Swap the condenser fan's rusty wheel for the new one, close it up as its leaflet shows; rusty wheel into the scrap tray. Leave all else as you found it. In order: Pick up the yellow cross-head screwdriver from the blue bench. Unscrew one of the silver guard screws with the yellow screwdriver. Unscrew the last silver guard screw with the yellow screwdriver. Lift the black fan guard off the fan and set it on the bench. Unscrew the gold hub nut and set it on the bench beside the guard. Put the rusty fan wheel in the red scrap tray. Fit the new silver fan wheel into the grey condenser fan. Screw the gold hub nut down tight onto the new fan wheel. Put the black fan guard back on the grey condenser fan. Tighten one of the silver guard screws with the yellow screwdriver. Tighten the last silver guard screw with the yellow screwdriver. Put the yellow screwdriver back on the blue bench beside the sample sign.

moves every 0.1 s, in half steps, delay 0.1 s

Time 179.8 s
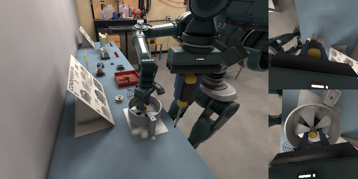C533 R510601368500600500449500414037e505527440 L531547320500600500400500496029e597503285

R500500500500386500500
R500500500500386500500
R500500500502384500500
R500500500502384500500
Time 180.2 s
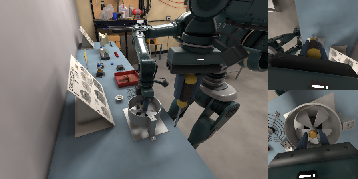C533 R510601368499600500529500404037e505527441 L531547320500600500400500496029e597503285

R500500500502392498500
R500500500502410498500
R500500500500438500463
R502500500500468500500
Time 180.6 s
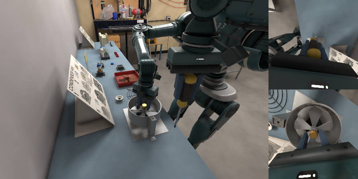C533 R510601368500600500586500450037e505527440 L531547320500600500400500496029e597503285

hold
hold
hold
hold
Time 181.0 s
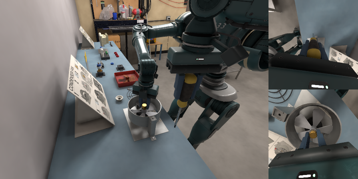C533 R510601368500600500593500463025e505527440 L531547320500600500400500496029e597503285

R500500500500526500500
R500500500500574502500
R500500500500608502500e500492500
R500500500498618502500
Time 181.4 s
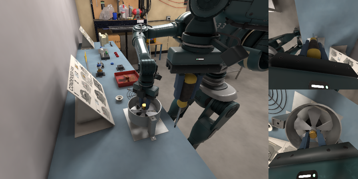C533 R510601368500600500575500434025e505527440 L531547320500600500400500496029e597503285

R500500500498620502500
R500500500498622500500
R500500500498622500500
R500500500498622500500
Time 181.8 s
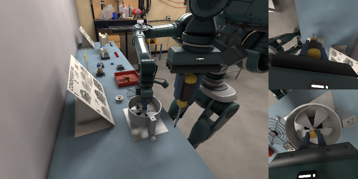C533 R510601368500600501498501400025e505527440 L531547320500600500400500496029e597504286

R500500498498620502500
R500500498498620502500
R500500498498620502500
R500500498496622502500
